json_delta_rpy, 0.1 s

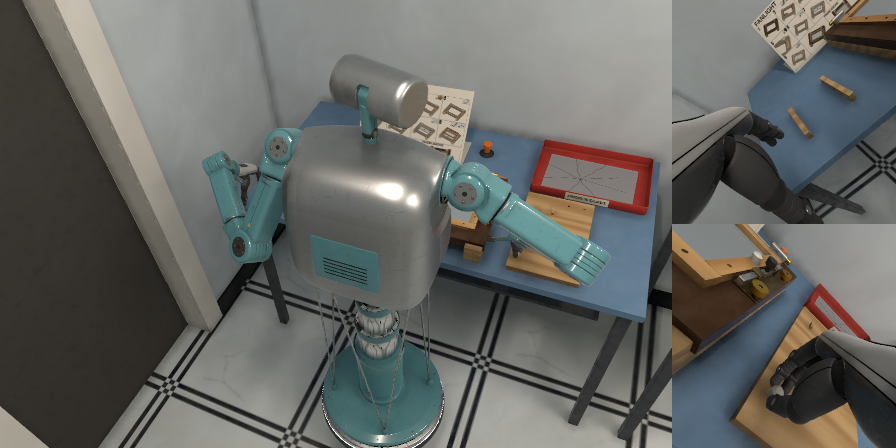R 306 -357 51, 0 0 -100, 100 -1 0, 9, tips 15 35 124, 24 59 125, 7 59 125. L 151 490 196, 0 0 -100, -100 0 0, 96, tips 15 12 123, 21 -106 124, 4 -106 125. Base. Camera -910 -423 1401, 60 35 -72, 41 -91 -9

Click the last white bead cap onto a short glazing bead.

{"right": {"position": {"x": 1.5, "y": 4.1, "z": 18.6}, "rotation": {"roll": -0.1, "pitch": 0.0, "yaw": 0.8}, "grip": 0.00}}
